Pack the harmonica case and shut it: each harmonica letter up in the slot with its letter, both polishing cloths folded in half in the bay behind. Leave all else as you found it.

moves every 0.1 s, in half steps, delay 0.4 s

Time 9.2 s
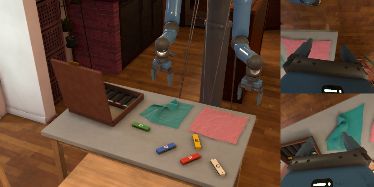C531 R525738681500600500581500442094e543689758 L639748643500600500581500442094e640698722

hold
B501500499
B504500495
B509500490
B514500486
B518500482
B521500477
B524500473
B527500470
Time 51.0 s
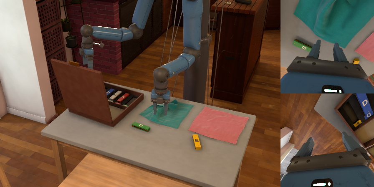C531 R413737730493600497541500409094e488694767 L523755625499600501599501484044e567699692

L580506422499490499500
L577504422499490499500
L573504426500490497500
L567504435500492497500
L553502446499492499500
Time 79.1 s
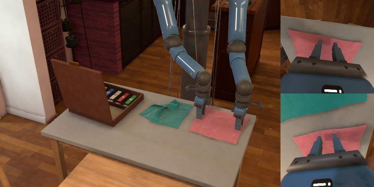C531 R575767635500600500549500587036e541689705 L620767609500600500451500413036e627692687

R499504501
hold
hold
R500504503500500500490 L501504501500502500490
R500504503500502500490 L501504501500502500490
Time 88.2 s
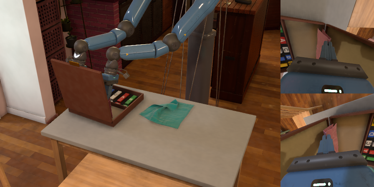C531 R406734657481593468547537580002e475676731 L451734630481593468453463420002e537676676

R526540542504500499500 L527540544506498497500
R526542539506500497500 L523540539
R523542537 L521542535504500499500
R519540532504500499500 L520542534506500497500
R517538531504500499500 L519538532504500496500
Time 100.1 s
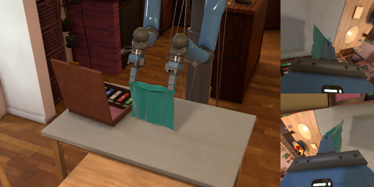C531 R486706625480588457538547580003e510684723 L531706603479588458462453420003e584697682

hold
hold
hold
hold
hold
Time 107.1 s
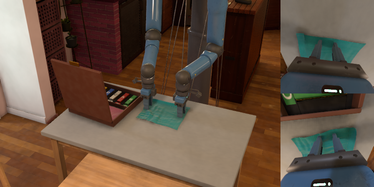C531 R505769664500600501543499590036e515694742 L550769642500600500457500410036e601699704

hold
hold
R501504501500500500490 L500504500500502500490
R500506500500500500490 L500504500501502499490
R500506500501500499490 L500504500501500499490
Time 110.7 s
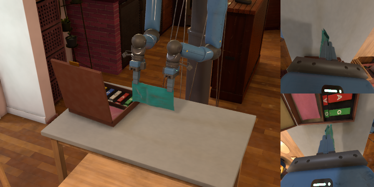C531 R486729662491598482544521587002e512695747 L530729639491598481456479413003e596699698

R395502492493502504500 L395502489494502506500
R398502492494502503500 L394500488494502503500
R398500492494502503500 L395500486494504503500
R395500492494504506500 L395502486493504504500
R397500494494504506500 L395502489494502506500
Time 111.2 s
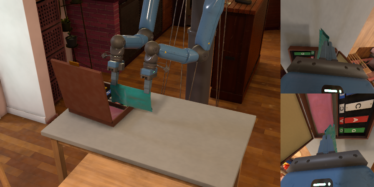C531 R456729660487596476545527585002e503692742 L500729636487596476455473415003e577697687

R398500492493502504500 L395500489494502506500
R401500492493502504500 L400500488493502504500
R408500493494502503500 L407502489494504503500
R431500496496502501500 L428500491
R456498496497502503500 L453500493497502503500
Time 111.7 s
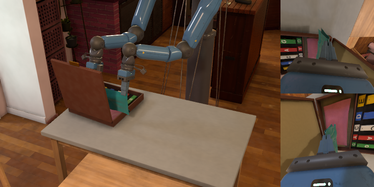C531 R427729658484594471546533582002e489686736 L471729633484594471454467418003e555689680

R482498499 L482500496
R497496500 L499498499
hold
hold
hold
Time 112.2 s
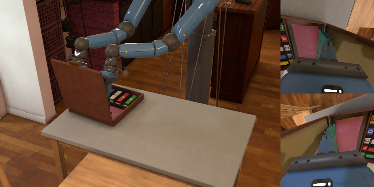C531 R407730656481593468547537580002e476677731 L450730631482593468453463420003e537676677

hold
hold
hold
hold
hold
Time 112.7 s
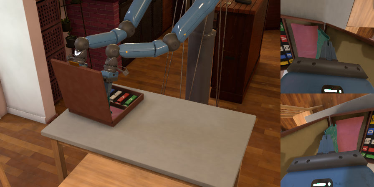C531 R407729656481593468547537580002e476676731 L451729631481593468453463420003e537675677

hold
hold
hold
hold
hold
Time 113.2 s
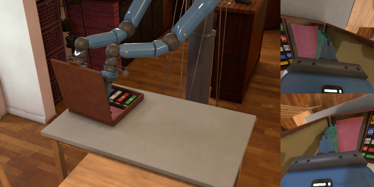C531 R407729656481593468547537580002e476676731 L451729631481593468453463420003e537675677

hold
hold
hold
R507504513 L509504514
R517508528 L517510528
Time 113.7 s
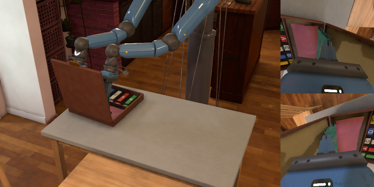C531 R407730656481593468547537580002e476676731 L451729631481593468453463420003e537675677

R527514547 L527514547
R533516558 L533516558
R536518561 L537518562
R534518559 L536518561
R533518555 L533518555
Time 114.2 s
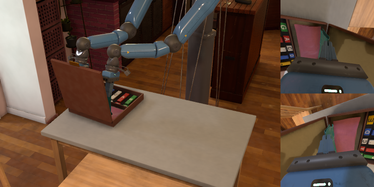C531 R410731660481593468547537580002e478679734 L453731635481593468453463420003e539678678

R529518551 L529518551
R524518544 L524518544
R519520532497500500500 L519520532499500501500
R501528501496500501500 L501528501497500503500
R484536470494500503500 L484536470494500503500
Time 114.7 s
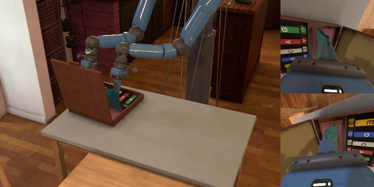C531 R419736677481593468547538580002e489690747 L463736651481593468453462420003e551687687

R476542456493500504500 L476542456494500503500
R474544455493500504500 L473544456493500504500
R474542458493500504500 L476542459493500504500
R479540462492500506500 L479540462493500504500
R481538468492500506500 L480538466493500504500
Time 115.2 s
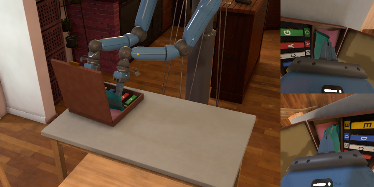C531 R420744678480591465546541579002e493693751 L463744652479591465454459421003e554689689

R483536469493500504500 L483536469493500504500
R483536469493500504500 L483536469493500504500
R483538472493500504500 L484538470493500504500
R487534476494500503500 L487532476494500506500
R490524482496500504500 L489524483496500504500
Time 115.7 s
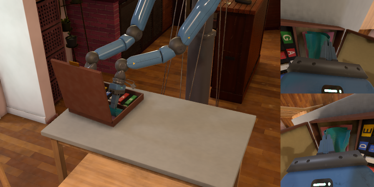C531 R414756667476588459545548576002e487688744 L457756642476588459455453424003e546684685

R496512490 L494512492
hold
L503500500
hold
L500500500
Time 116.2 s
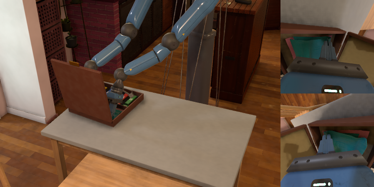C531 R410765660473585455543553573002e479682737 L453765635473585454457447427003e537676681

hold
R500500500499500499514 L500500500500500500513
hold
hold
hold
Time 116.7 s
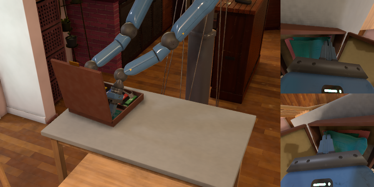C531 R410765660473585454543553573002e479681736 L453765635473585454457447427003e536675680

L500500500499502499500
hold
R500498500 L500496500500500500500
R500482500 L500484500
R500464500 L500466497501498501500
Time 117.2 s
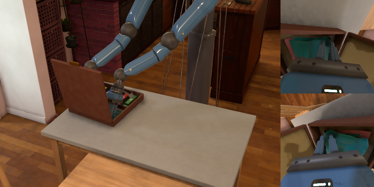C531 R410765660473585454543553573016e479681736 L453765635473585454457447427016e536675680

R500440497500504500500 L504444496
R500420494497510497540 L513430490503494503540
R504422490494518494540 L539446477507484507540
R506434486489528492540 L565472466511476511540
R507446484487532490540 L578490459513472513540
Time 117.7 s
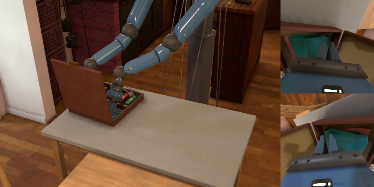C531 R410759660473585454543553573016e480683738 L453760634473585454457447427016e539678681

R507450487487534490540 L578496456511470514540
R507454487487534490529 L575498459511470514534
R507454487487534490500 L570498463513472513500
R506454489487534490500 L552498473510480510500
R506456489489534492500 L534500483506486506500
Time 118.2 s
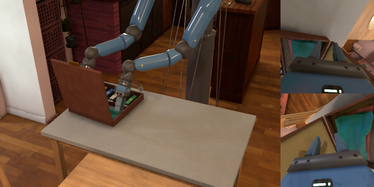C531 R411740657468583454562555556055e486686741 L468749626474586457477451416047e555688681

R506456489489532492500 L517500491
R507454487487532490500
R506452486486534489500
R507450484487534487500
R508448483487532487500
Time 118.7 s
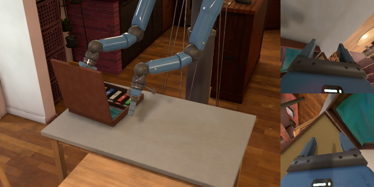C531 R413728654460581456581554525077e489687740 L482749618474588460499458409074e567693681

R508444480487532487500 L500500500
R508440477486530486500
R508436474484530485500
R507430470484528482500
R510424465483526480500
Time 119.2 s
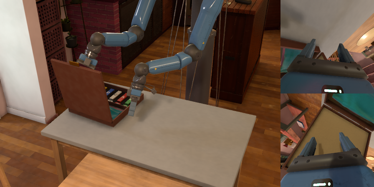C531 R415714649456580459589545491077e489685736 L482749618474588460499458409074e567693681

R511416458483524477500
R511412452483520477500
R510410448481514476500
R508416449483508477500
R504434462486504483500
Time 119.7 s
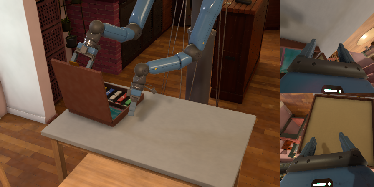C531 R417694641458581459588526461077e485679727 L482749618474588459499458409074e567693681

R504456476491502489500
R503480489496502496500
hold
R500500500
hold
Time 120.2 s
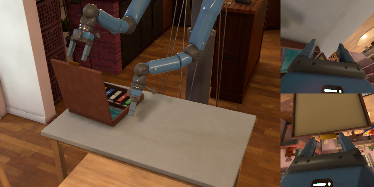C531 R419673628469581450586502450077e478665715 L482749618474588460499458409074e567693681

hold
R497506497
R494514492
R493522487
R491524486
R493522487
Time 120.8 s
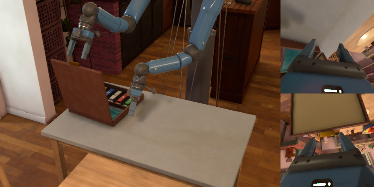C531 R419671627470581449586500449077e477663714 L482749618474588460499458409074e567693681

R496516490499500499460
R499508496499500499460
R500500500500500500460
hold
R500500500500500500460
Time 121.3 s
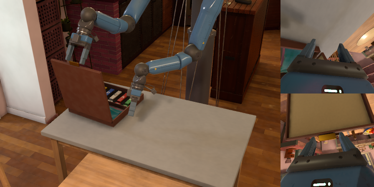C531 R417677624470581449586500449077e477662713 L482749618474588460499458409074e567693681

R501500499500500500490
R500500500500500500490
R500500500500500500490
hold
hold
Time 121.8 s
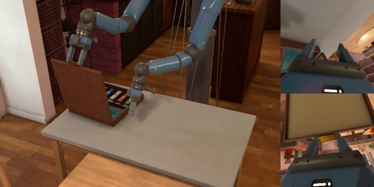C531 R417678623470581449586500449058e477662713 L482749618474588459499458409074e567693681

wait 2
R511496517
R523494537
R539492561500500500500
R549494579500500500500
R553500589
R551506587501500499500
R551512585501500499500
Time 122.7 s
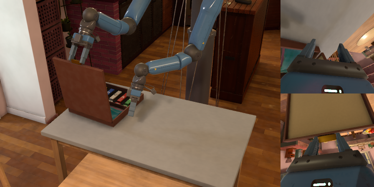C531 R420677628469580448586500449058e478666716 L482750618474588460499458409074e567693681

R550518583501500499500
R549526582500500500500
R549532582
R547538580501500499500
R546544576
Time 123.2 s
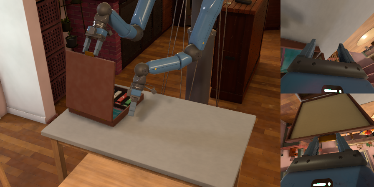C531 R434678652468578446586500449058e488683731 L482749618474588460499458409074e567693681

R544550575501500499500
R543556573
R540560568506500497500
R539564563508500494500
R536572561508500494500
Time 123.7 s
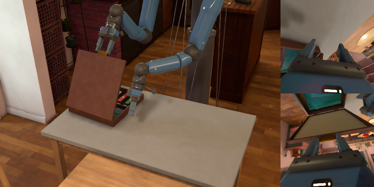C531 R447688674467576444586500449058e502695751 L482749618474588460499458409074e567693681

R534576556507500496500
R530580552507500496500
R529582548508500494500
R524586541510500493500
R521590538511500494500
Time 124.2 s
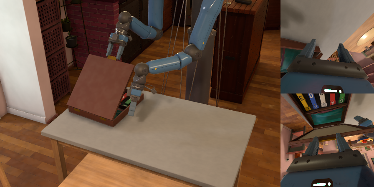C531 R458705692469579448586500449058e519699773 L482749618474588460499458409074e567693681

R519592532513500493500
R516594527515500490500
R511594520517500489500
R510594515515500490500
R506578508513500493500
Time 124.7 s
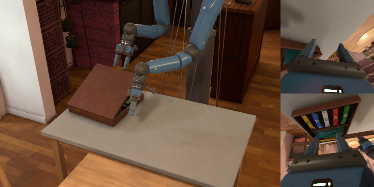C531 R465729705473584453586500449058e533697789 L482749618474588459499458409074e567693681

R503562503513500493500
R500542500
R499526499506500497500
R499516496
R499510496
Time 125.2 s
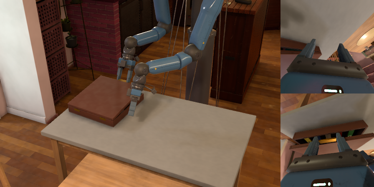C531 R468753710479591464586500449058e535696791 L482749618474588459499458409074e567693681

R499504496503500497500
R499504496503498497516
hold
hold
hold
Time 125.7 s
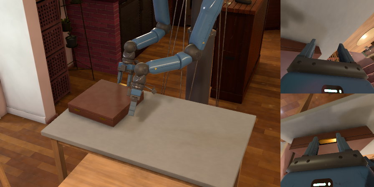C531 R468758711480592467586500449058e533697789 L482749618474588459499458409074e567693681

R499500499
R500498500500500500500
R501498501
hold
hold
